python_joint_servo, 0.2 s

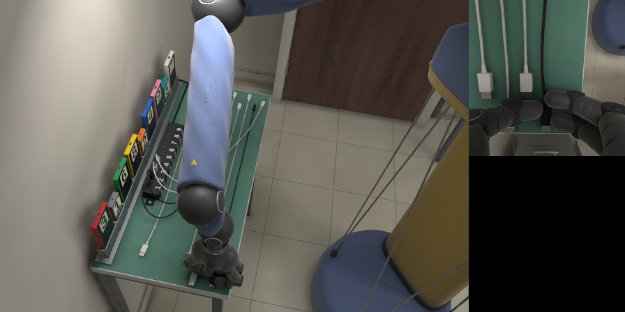R joints 68 25 -102 86 -67 -19 9, 717 -84 802, 0 -1 -100, -78 63 -1, 5, tips 0 -17 158, 15 6 160, -15 16 159. Torso joints 928. Base. Camera 896 324 1889, -28 -54 -79, -91 41 4
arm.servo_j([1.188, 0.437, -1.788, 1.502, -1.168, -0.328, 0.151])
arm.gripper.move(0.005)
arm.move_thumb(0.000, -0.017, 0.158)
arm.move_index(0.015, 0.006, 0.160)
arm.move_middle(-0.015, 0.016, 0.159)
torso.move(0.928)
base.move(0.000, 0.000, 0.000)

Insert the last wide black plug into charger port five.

arm.servo_j([1.194, 0.440, -1.786, 1.511, -1.175, -0.328, 0.158])
arm.gripper.move(0.000)
arm.move_thumb(0.000, -0.012, 0.156)
arm.move_index(0.015, 0.003, 0.158)
arm.move_middle(-0.015, 0.012, 0.158)
